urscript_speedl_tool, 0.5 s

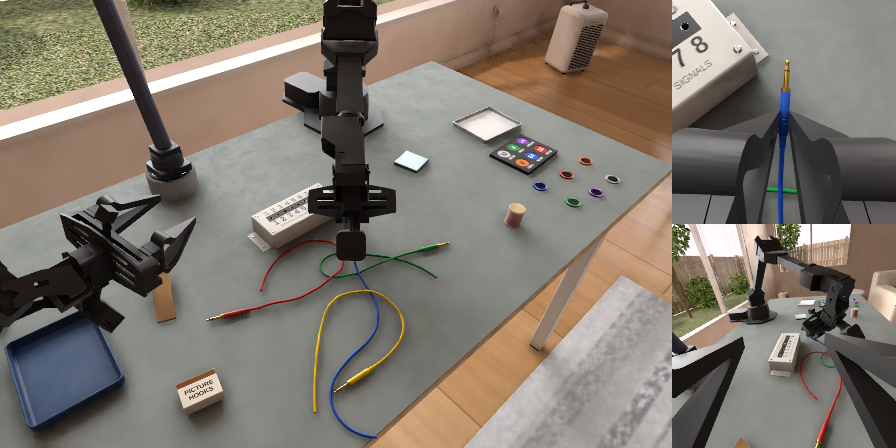R -209 417 472, 56 12 82, 82 6 -57, 66. L 44 603 675, 7 88 46, 100 -6 -4, 7. Camera 1395, 1 67 74, 100 -2 0

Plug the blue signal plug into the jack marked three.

speedl(in_tool([0.000, 0.000, 0.000, 0.00, 0.00, 0.00]), a=5) # right
rq_move(0) # right
speedl(in_tool([0.019, -0.008, -0.049, -0.01, -0.04, 0.00]), a=5) # left
rq_move(255) # left
